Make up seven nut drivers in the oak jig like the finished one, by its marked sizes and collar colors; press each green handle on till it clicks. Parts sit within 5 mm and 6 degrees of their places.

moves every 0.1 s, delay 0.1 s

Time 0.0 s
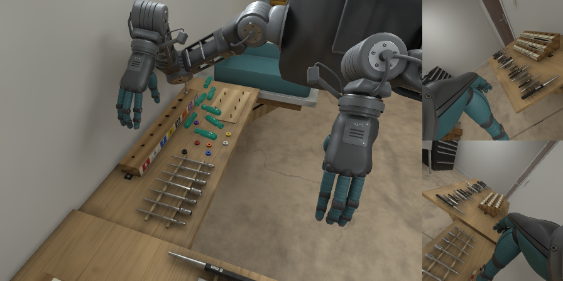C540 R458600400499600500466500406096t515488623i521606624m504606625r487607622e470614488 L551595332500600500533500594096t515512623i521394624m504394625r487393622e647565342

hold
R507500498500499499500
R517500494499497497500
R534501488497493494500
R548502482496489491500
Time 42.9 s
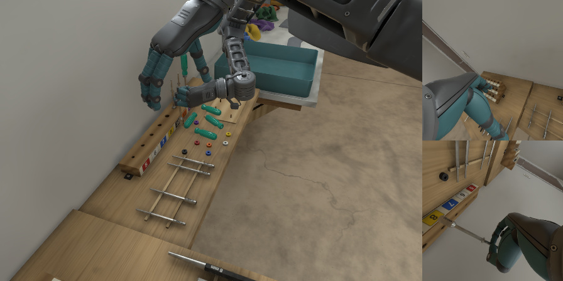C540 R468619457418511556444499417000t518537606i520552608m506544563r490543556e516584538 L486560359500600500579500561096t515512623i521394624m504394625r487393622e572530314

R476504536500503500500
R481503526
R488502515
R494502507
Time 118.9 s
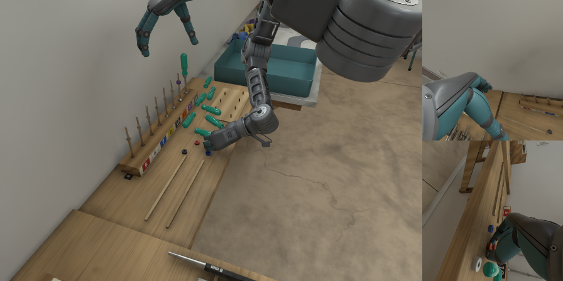C540 R498662439450563559424499436007t515531624i515561626m507544569r490540561e543612516 L476560407500600500592500539096t515512623i521394624m504394625r487393622e548530342

R500488501
R499474502500499500500t501505499r500501499e493497507
R494455508500497500500t500504499i501495499e487495517
R489442517500496500500m500500501e483492526
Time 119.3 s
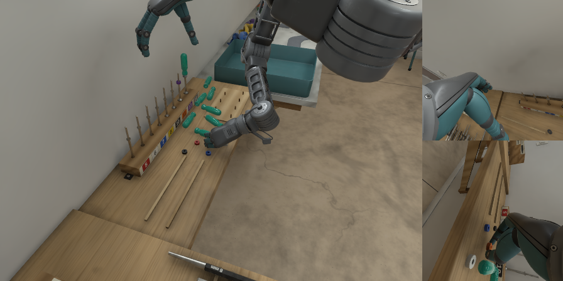C540 R498658439450564558424499435007t515531624i515561626m507544567r490541560e542612517 L476560407500600500592500539096t515512623i521394624m504394625r487393622e548530342

R482438528500494500500t500505499
R476442536500494500500
R470450544501493501500
R467458549500493501500
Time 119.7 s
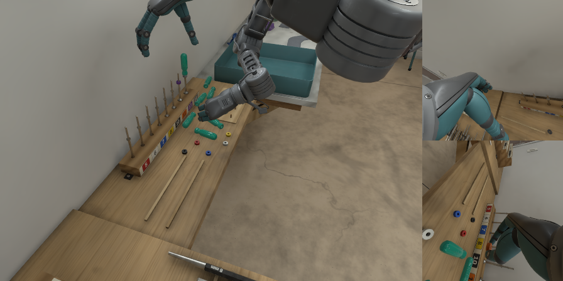C540 R490632451445564554430499429007t515531624i516561626m507544568r490541560e533605536 L476560407500600500592500539096t515512623i521394624m504394625r487393622e548530342

R463467553500493501500t501506498i501494498e480457563
R460474554500493500500
R457484553500494500500t501507498i501493498m500500499
R459493549500495500500t500505499i500494498
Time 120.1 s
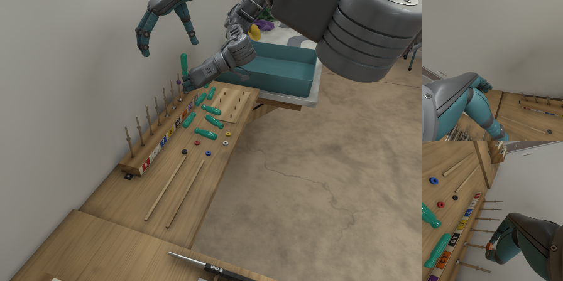C540 R475619472440564548437499422007t515531624i516561626m507544568r490541560e527585561 L476560407500600500592500539096t515512623i521394624m504394625r487393622e548530342

R467501537t501506499
R476505524t500504499i500495498
R488506510500499500500t501505499i501496499
Rm499500501
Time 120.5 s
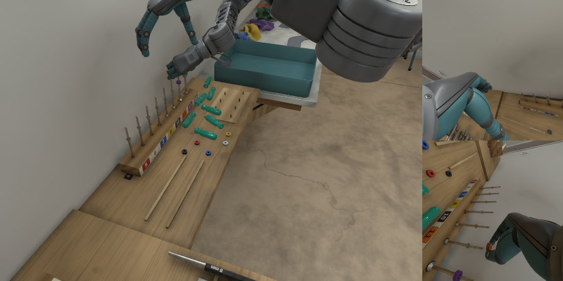C540 R463619484438564546440499420007t515530624i515560625m507544567r490541560e526574570 L476560407500600500592500539096t515512623i521394624m504394625r487393622e548530342

Rt501506499
R500500500
hold
hold
R501502500
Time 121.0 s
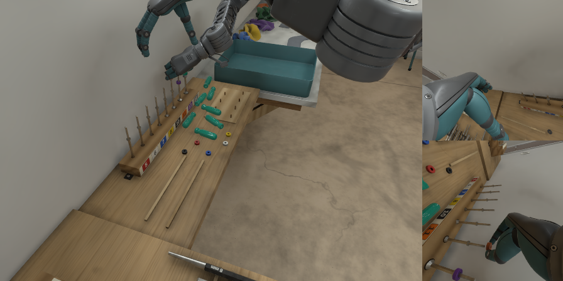C540 R462620485438564546441499420007t515531624i516561626m506544568r490541560e526572571 L476560407500600500592500539096t515512623i521394624m504394625r487393622e548530342

R501504500
R501506500
R500506500
R500506500
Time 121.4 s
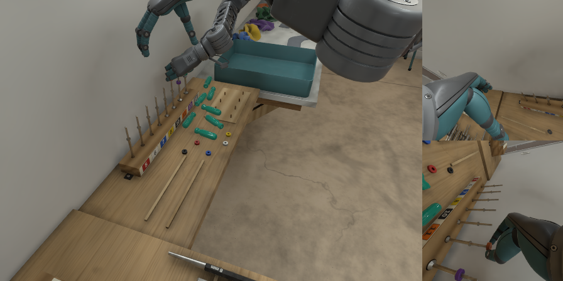C540 R462622485438564546440499420007t515531624i516561626m506544568r490541560e526573570 L476560407500600500592500539096t515512623i521394624m504394625r487393622e548530342

R500507501
R501508501500500501500
R501511500
R501514499500500501500
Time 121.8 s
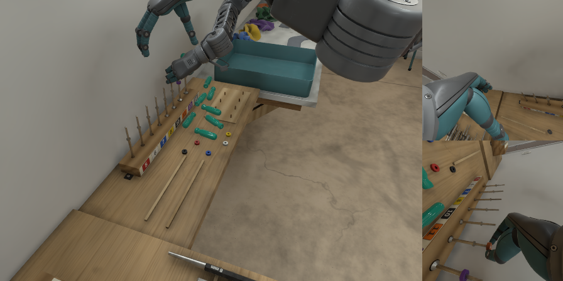C540 R463625486437563546441499420007t515531624i516561626m506544568r490541560e527574570 L476560407500600500592500539096t515512623i521394624m504394625r487393622e548530342

R500516499
R500516500
R500514500
R500510500e499502498
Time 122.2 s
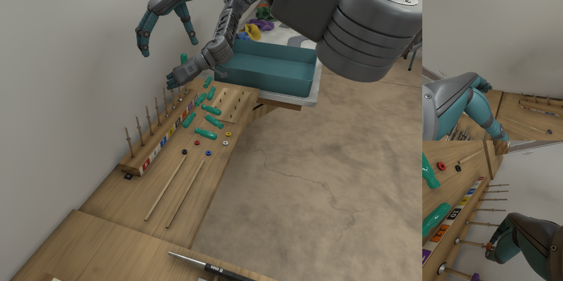C540 R462631485437563546440499420007t515531624i516561626m506544568r490541560e529577569 L476560407500600500592500539096t515512623i521394624m504394625r487393622e548530342

R500506500
hold
hold
hold
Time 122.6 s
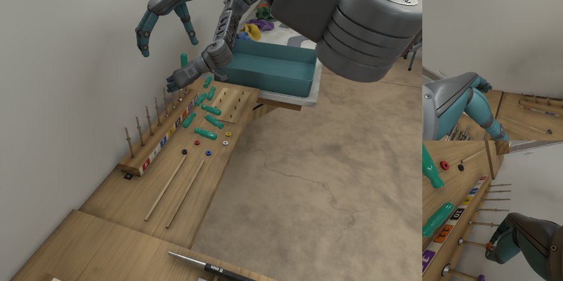C540 R462633485437563546441499420007t515531624i516561626m506544568r490541560e528577568 L476560407500600500592500539096t515512623i521394624m504394625r487393622e548530342

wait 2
Rt500502499i500497499
Rt499500500i500499500
Rt500498500i500502500
Rt500496500i500505500
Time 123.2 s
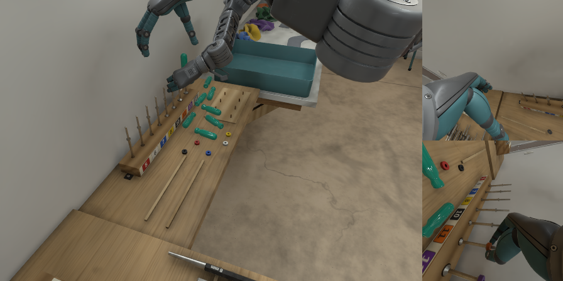C540 R462633485437563546441499420008t515530624i516562626m506544568r490541560e528577568 L476560407500600500592500539096t515512623i521394624m504394625r487393622e548530342

Rt501490500i500512500m500500502r500500502
Rt500487500i499515500r500499504
Rt500491500i499511500m500500502r500499505
Ri500504500m500500502
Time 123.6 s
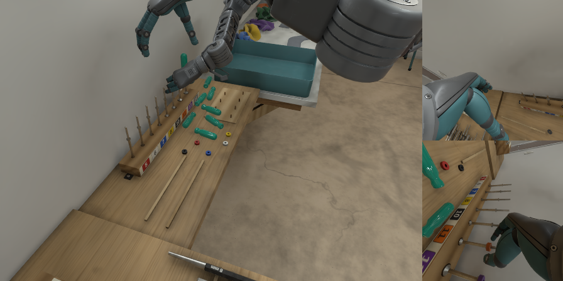C540 R462633485437563546441499420025t515520625i515574626m506544570r490541563e528577568 L476560407500600500592500539096t515512623i521394624m504394625r487393622e548530342

Rm500499504r500500502
Rr500500501
hold
Ri499500499m500500501r500500501
hold
